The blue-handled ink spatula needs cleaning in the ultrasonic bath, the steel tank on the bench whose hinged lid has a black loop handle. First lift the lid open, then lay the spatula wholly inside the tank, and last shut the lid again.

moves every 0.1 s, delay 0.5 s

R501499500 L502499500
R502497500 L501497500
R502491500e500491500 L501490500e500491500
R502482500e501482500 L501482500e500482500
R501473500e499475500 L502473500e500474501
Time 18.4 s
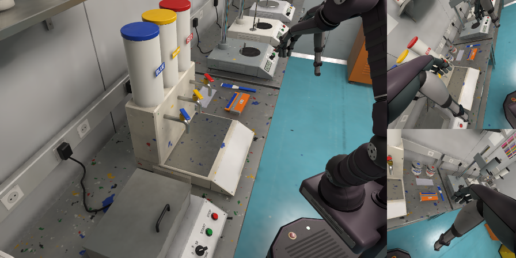C541 R616616522500600500459500591114t515476637i521609641m504609641r487610636l472611618e705603467 L581601444500600500541500409114t515524637i521391641m504391641r487390636l472389618e615616366

R501468500e497474500 L502469500e499472503
R501469500e497474500 L502469500e499472503
R501471500e498474500 L501470500e499473502
R501473500e500474500 L502473500e500474501
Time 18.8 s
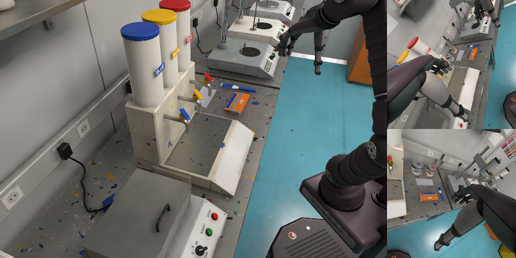C541 R616614522500600500459500591114t515476637i521609641m504609641r487610636l472611618e705601467 L581598444500600500541500409114t515524637i521391641m504391641r487390636l472389618e615613366

R502474500e501474500 L502474500e500474500
R502479500e504474500 L502479500e501476496
R502487501e505479500 L501486501e502483495
hold
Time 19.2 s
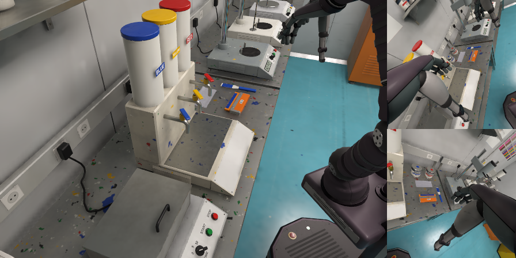C541 R616603522500600500459500591114t515476637i521609641m504609641r487610636l472611618e704592467 L581588443500600500541500409114t515524637i521391641m504391641r487390636l472389618e615604367

hold
hold
hold
L502499500e496501499
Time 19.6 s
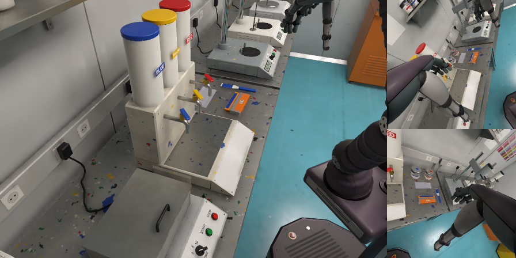C541 R616596522500600500459500591114t515476637i521609641m504609641r487610636l472611618e705583467 L581580444500600500541500409114t515524637i521391641m504391641r487390636l472389618e615595366

Le491503499
Le486504498
Lt500498501i500502500m500502500r500502500l500502501e485505499
R501499500 L495505498t500489502i500512500m500512500r500512500l501510503
L487513495i500512500m500512500r500512500
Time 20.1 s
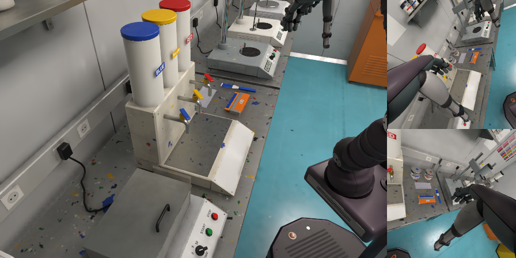C541 R616595522500600500459500591114t515476637i521609641m504609641r487610636l472611618e705582467 L581580444500600500541500409114t515524637i521391641m504391641r487390636l472389618e615595366

L475524490499498501500t500487501i500512500m500512500r500512500l500514501
L466534487498495503500t500487500i500512500m500512500r500512500l500511499
L459540485497492505500t500488500i500512500m500512500r500512500l500510499
L457543484497490506500t500489500i500512500m500512500r500512500l500511500
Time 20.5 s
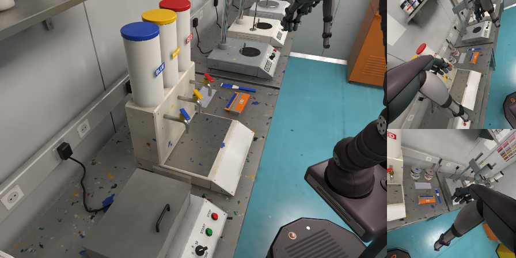C541 R616595522500600500459500591114t515476637i521609641m504609641r487610636l472611618e705582467 L581580444500600500541500409114t515523638i521392641m504392640r487391636l472391619e611596365

L457543483497489506500t500488500i500512500m500512500r500512500l500512500
L457543483496489507500t500489500i500512500m500512500r500512500l500512500
L457542482496489507500t500492500i500512500m500512500r500512500l500511500
L456542482496489507500t500495500i500506500m500510500r500506500l500505500
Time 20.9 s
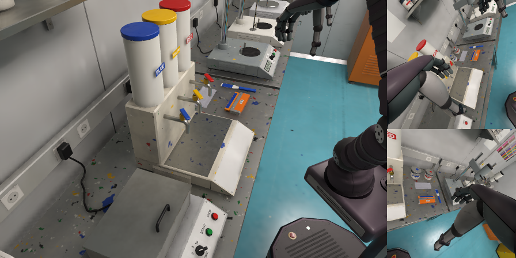C541 R616595522500600500459500591114t515476637i521609641m504609641r487610636l472611618e705582467 L571589440499600499544499410080t515505640i521410641m504410641r488409636l473408621e611600360

L457541480496489507500t500496500i500505500m500505500r500505500l500505500
L457541479496489507500t500495500i500504500m500503500r500504500l500504500
L457539477496489507500t500500499i500504499m500502499l500503500
L456538475496489506500t500501500i500501500m500501500r500501500
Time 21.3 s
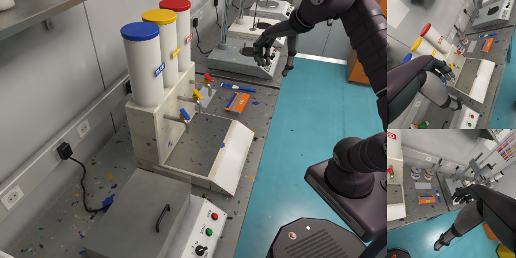C541 R616595522500600500459500591114t515476637i521609641m504609641r487610636l472611618e705582467 L553606434491599493556499417048t515490640i521427641m504427641r488427636l473424621e615604354

L457537473496488506500t500495499i500503499m500502499e505498501
L457537472496488507500t501482497i500509498m500504499
L457535470496489507500t500499500i500500501m500500501
L457534468496489507500t499503501i500496501m500498501
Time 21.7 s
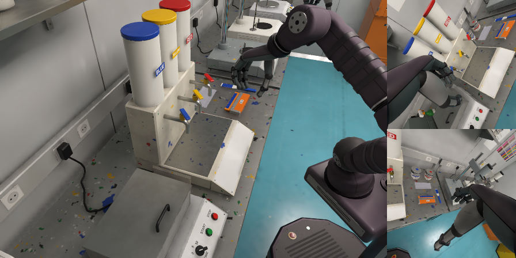C541 R616595522500600500459500591114t515476637i521609641m504609641r487610636l472611618e705582467 L539619428486598488566500424037t515485640i521433641m504433641r488432636l473430621e619605352

L458531466496489507500
L459530463496489507500e498490512
L460527460496489507500e496491512
L460524457496489507500
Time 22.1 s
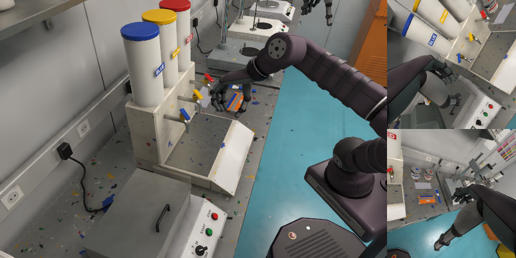C541 R616595522500600500459500591114t515476637i521609641m504609641r487610636l472611618e705582467 L523632418482596481575502434023t516475638i521439639m504436639r488432636l473430621e621603353

L461522454496489507500
L461520453496489507500
L462521453496489507500e484487523
L462522454496489507500e479487526
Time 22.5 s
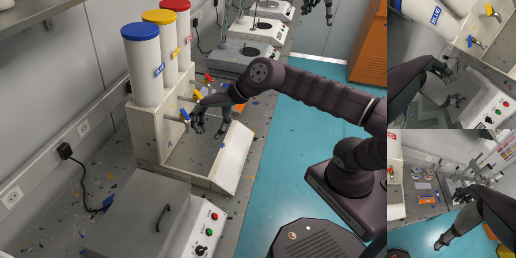C541 R616595522500600500459500591114t515476637i521609641m504609641r487610636l472611618e705582467 L508643406478594474583504445034t515482639i521433641m504433641r488432636l473430621e620600357

L464528456497492505500
L466534460
L472539470e467494529
L479540480e469496527
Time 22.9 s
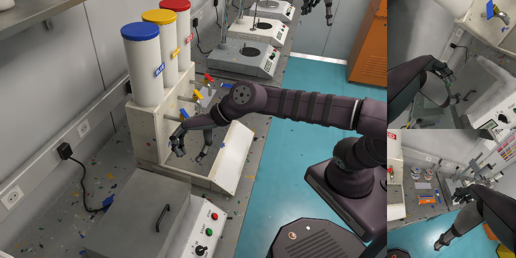C541 R616595522500600500459500591114t515476637i521609641m504609641r487610636l472611618e705582467 L493652390475591467589508456034t515482640i521433640m504433641r488432636l473430621e616596364

L488535490e477502512
L494528497e485507497
L498517500e492509489
L499508501e496506491
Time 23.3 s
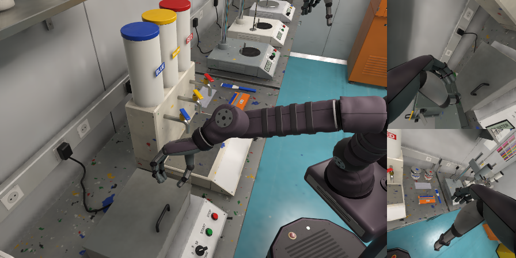C541 R616595522500600500459500591114t515476637i521609641m504609641r487610636l472611618e705582467 L481663375474589462592511463034t515482640i521433640m504433641r488432636l473430621e607593374

Le498503495
Le499501498
Le500501499
Le500500500
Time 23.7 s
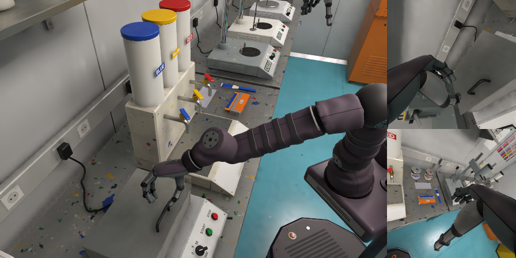C541 R616595522500600500459500591114t515476637i521609641m504609641r487610636l472611618e706582467 L476675372474589462592511463034t515482640i521433640m504433641r488432636l473430621e600594376

hold
hold
L502510499
L502521499
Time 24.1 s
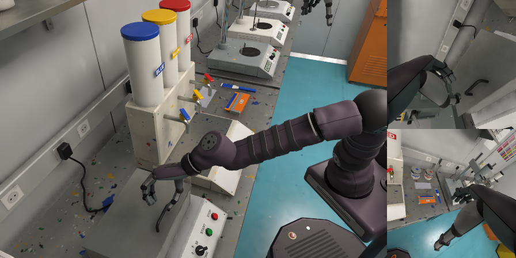C541 R616595522500600500459500591114t515476637i521609641m504609641r487610636l472611618e706582467 L475677372473588462592512463034t515482640i521433640m504433641r488432636l473430621e600595375

L501533499500499501500
L500537500
L499534501
L499528502e490526477
L499518502
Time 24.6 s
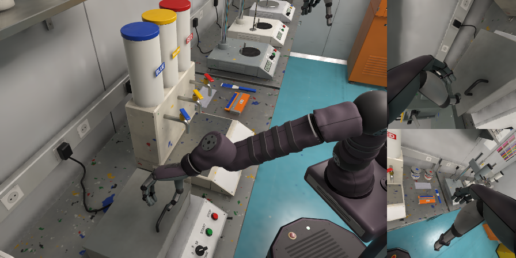C541 R616595522500600500459500591114t515476637i521609641m504609641r487610636l472611618e705582467 L476679372473588462592512463034t515482640i521433640m504433641r488432636l473430621e600597371

L500512501
hold
L501502500
hold
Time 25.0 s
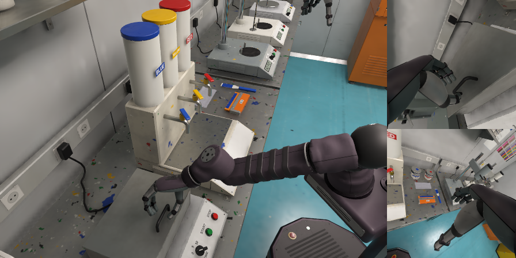C541 R616595522500600500459500591114t515476637i521609641m504609641r487610636l472611618e705582467 L475691372473588461592512464034t515482640i521433640m504433641r488432636l473430621e596609357

hold
hold
hold
L502497500
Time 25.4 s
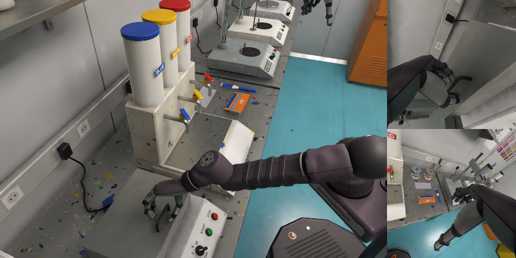C541 R616595522500600500459500591114t515476637i521609641m504609641r487610636l472611618e705582467 L475695372473588461592513464034t515482640i521433640m504433641r488432636l473430621e595611356

hold
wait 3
Lt500495500i500505500m500505500r500505500l500505500
hold
Lt500495500i500505500m500505500r500505500l500505500
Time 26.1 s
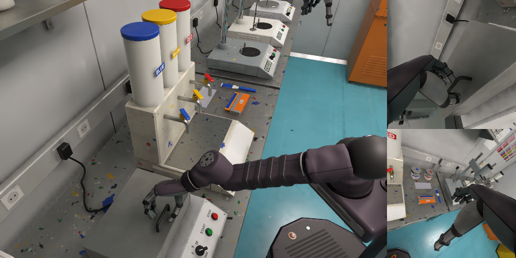C541 R616595522500600500459500591114t515476637i521609641m504609641r487610636l472611618e705582467 L475694372473588461592513464034t515482640i521433640m504433641r488432636l473430621e595611356

L502499500t500496500i500505500m500505500r500505500l500505500
Lt500496500i500505500m500505500r500505500l500505500
Lt500496500i500505500m500505500r500505500l500505500
Lt500496500i500505500m500505500r500505500l500505500
Lt500496500i500505500m500505500r500505500l500505500
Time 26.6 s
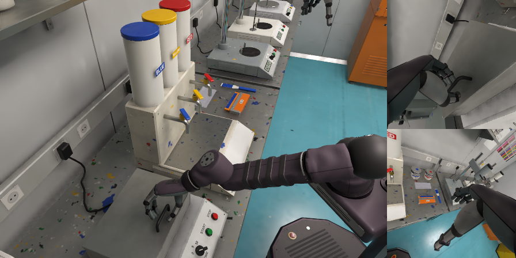C541 R616595522500600500459500591114t515476637i521609641m504609641r487610636l472611618e705582467 L475694372473588461592513464024t515477640i521438641m504438641r488437636l473435621e595611356

Lt500496500i500505500m500505500r500505500l500505500
Lt500496500i500505500m500501500r500505500l500505500
Lt500495500i500505500r500505500l500505500
Lt500495500i500505500r500500499l500505500
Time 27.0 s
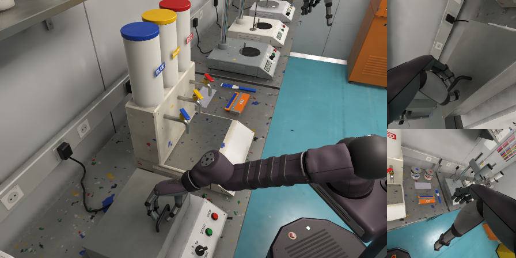C541 R616595522500600500459500591114t515476637i521609641m504609641r487610636l472611618e705582467 L475695372473588461592513464013t515473640i521445641m504445641r488444636l473441621e595611356

Lt500495500m500500499r500499499
Lt500499500i500501500m500501500r500502499l500504500
Lt501487496i499507497m500505498r501502499
Lt503475489i498514492m500509496r501504499
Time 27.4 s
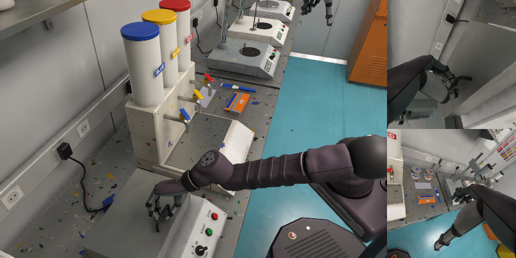C541 R616595522500600500459500591114t515476637i521609641m504609641r487610636l472611618e705582467 L475694372473588461592513464003t515467640i521452641m504447641r487449637l473449621e595611356

Lt504466483i497518489m500511494r501505498
hold
Lt505468484i496518491m501511495l500501500
L501497500501499500500i495516492
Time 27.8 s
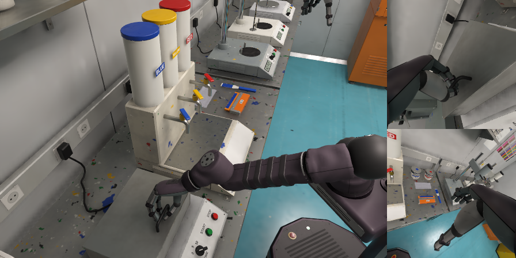C541 R616595522500600500459500591114t515476637i521609641m504609641r487610636l472611618e705582467 L475695372473588461592512464000t515464640i521454641m504447641r487448636l473453621e595611356

Li495517491m501512495l500501500
Lt505468484i496519490l500501500
Lt506467484
L500494500
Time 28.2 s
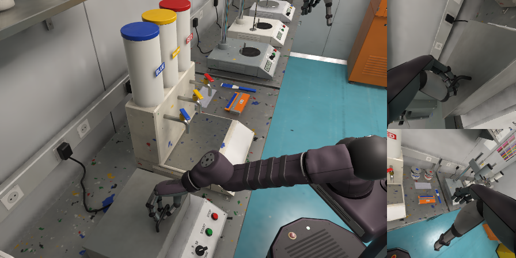C541 R616595522500600500459500591114t515476637i521609641m504609641r487610636l472611618e705583467 L475695372473588461592512463000t515461638i523456639m504448640r487448636l473454621e595611355

L499489501t506466484m500512494
L497482501r501506498
L495474502500499499500i495518490
L491467503t506466483
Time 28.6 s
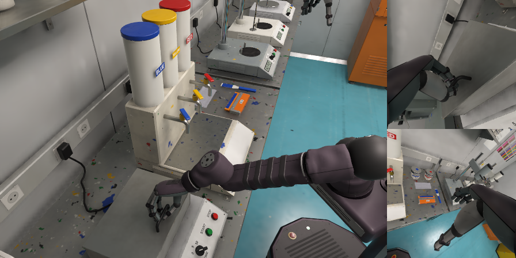C541 R616595522500600500459500591114t515476637i521609641m504609641r487610636l472611618e705582467 L475695372473588462592513464000t514461639i522457640m504449641r487448636l473455621e595611355

L487461505499499498500
L482457506
L478455508
L475456509
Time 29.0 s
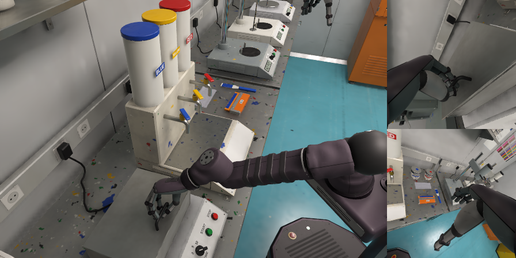C541 R616595522500600500459500591114t515476637i521609641m504609641r487610636l472611618e705582467 L474691372473588462592512464000t514461639i522457640m503450641r487448636l473455621e595607359

L473459510500499499500
L471462511t508466483r501507497
L469465511499499498500t506466483m501511494r501506497
L466468512
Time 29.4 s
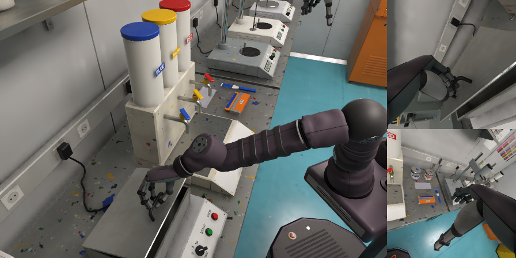C541 R616595522500600500459500591114t515476637i521609641m504609641r487610636l472611618e705582467 L468678375475589461593510464000t513461639i522457640m503451641r487448636l473455621e593598376

L464470513499500499500i496518490
L462473514499500499500t507467484i496518490
L461476514
L462477514499499500500t508468484
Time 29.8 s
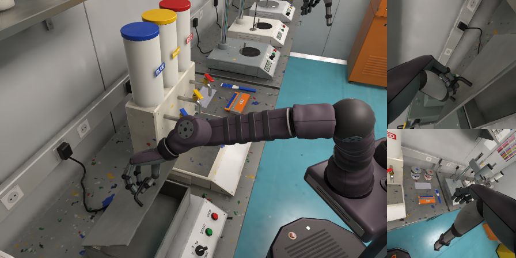C541 R616595522500600500459500591114t515476637i521609641m504609641r487610636l472611618e705583467 L458665379476589461593509464000t513460638i522457640m503451641r487446636l473455621e586603374

L466481513499499500500i496519489m502512494
L472484511
L479487508
L487488506500499501500
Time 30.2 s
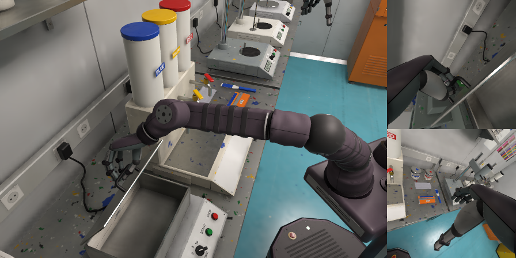C541 R616595522500600500459500591114t515476637i521609641m504609641r487610636l472611618e706582467 L445658384479589460593506463000t512459638i521458640m503451641r487445637l473455621e572614375

R503499499
Lt507467483r501507497
hold
hold
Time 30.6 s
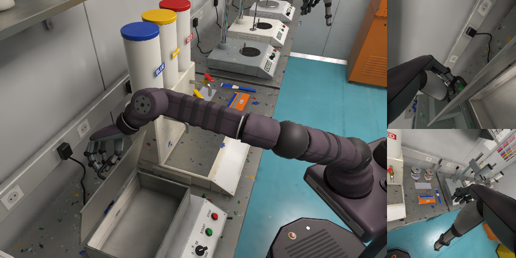C541 R616595522500600500459500591114t515476637i521609641m504609641r487610636l472611618e706582467 L434655388480589459593504463000t513459638i522458640m505452642r487445637l473455621e559625385

L501495500t503483493i497510495m500506496r501504499
L500495501t500501500i500501500m500501500r500501500
L500495501t500502500i500498500m500498500r500498500l500498500
L501495501t500503499i500496499m500496499r500495500l500495500
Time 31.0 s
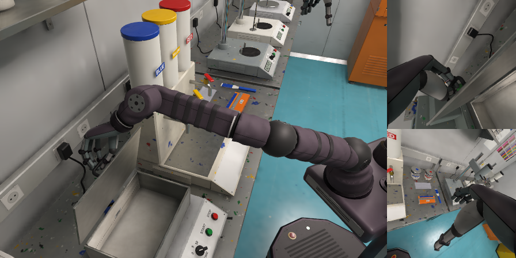C541 R616595522500600500459500591114t515476637i521609641m504609641r487610636l472611618e706582467 L432654389481589459593504464000t513459638i522458640m505452642r487445637l473455621e556627388

L503494500500500502500t501508499i500489499m500491498r500490499l500488500
L505491499501500503500t501513499i500485499m499490497r500491499l500484500
L507487498502500505500t502513500i499484499m499490498r500498499l500488500
L508483497503500507500t502508501i499494500m499498500r500504500
L511479495504500509500i499500501
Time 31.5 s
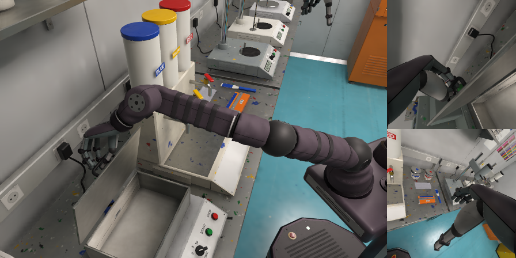C541 R616595522500600500459500591114t515476637i521609641m504609641r487610636l472611618e706582467 L431654389480589459593505464000t513464639i522455641m505449643r487444637l473454621e556628389

L514473494504500510500
L520467494504500510500t500500501
L525464494504500510500t500498500m500501500
L533472494503500508500t500497500e547456493
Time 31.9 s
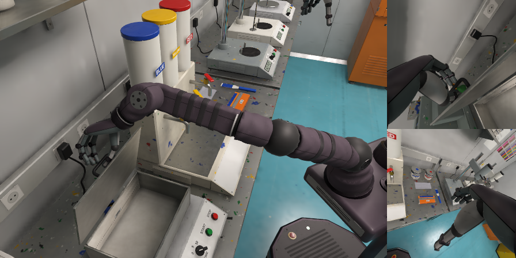C541 R616595522500600500459500591114t515476637i521609641m504609641r487610636l472611618e706582467 L432650389476589460593509464023t515476638i522438640m504437640r487436636l473438621e559624386

L539484494503500506500
L540495495502500504500
L536500495502500503500
L531501495501500503500e535473514
